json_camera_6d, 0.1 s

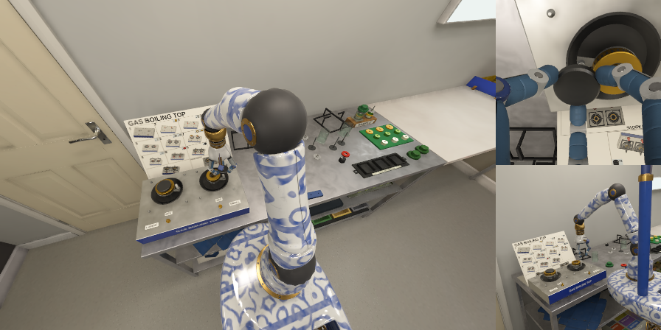R -109 15 722, 0 63 77, -94 -26 22, 40, tips 0 -29 146, 23 13 146, -24 13 146. Base. Camera 1595, 0 -64 -77
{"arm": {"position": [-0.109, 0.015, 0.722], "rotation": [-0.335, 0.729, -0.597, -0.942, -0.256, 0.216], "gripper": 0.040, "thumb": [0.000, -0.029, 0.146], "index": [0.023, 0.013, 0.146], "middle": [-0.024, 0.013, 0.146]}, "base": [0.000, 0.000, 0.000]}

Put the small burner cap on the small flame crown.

{"arm": {"position": [-0.149, 0.021, 0.729], "rotation": [-0.295, 0.739, -0.606, -0.955, -0.228, 0.188], "gripper": 0.025, "thumb": [0.000, -0.019, 0.142], "index": [0.010, 0.005, 0.140], "middle": [-0.010, 0.006, 0.141]}, "base": [0.000, 0.000, 0.000]}
